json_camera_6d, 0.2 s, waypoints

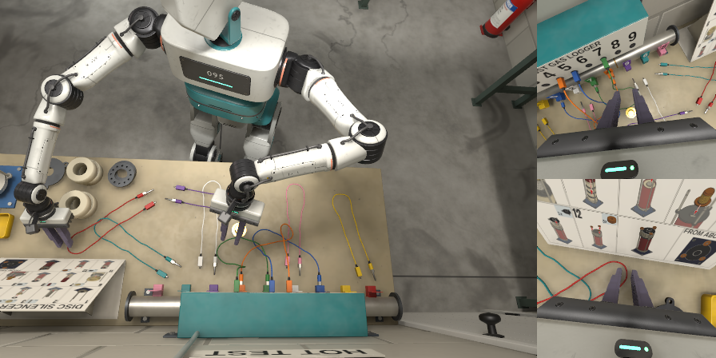R -699 219 1111, -8 70 71, -100 -2 -9, 22. L -108 166 922, -20 67 71, -95 -30 1, 29. Base. Camera 1214, 9 -32 -94
{"right": {"position": [-0.699, 0.219, 1.111], "rotation": [0.045, 0.714, -0.699, -0.996, -0.021, -0.086], "gripper": 0.022}, "left": {"position": [-0.108, 0.166, 0.922], "rotation": [-0.221, 0.676, -0.703, -0.954, -0.301, 0.011], "gripper": 0.029}, "base": [0.000, 0.000, 0.000]}

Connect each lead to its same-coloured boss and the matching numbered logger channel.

{"right": {"position": [-0.701, 0.226, 1.124], "rotation": [0.046, 0.712, -0.701, -0.996, -0.024, -0.089], "gripper": 0.022}, "left": {"position": [-0.108, 0.166, 0.922], "rotation": [-0.221, 0.676, -0.703, -0.954, -0.301, 0.010], "gripper": 0.029}, "base": [0.000, 0.000, 0.000]}
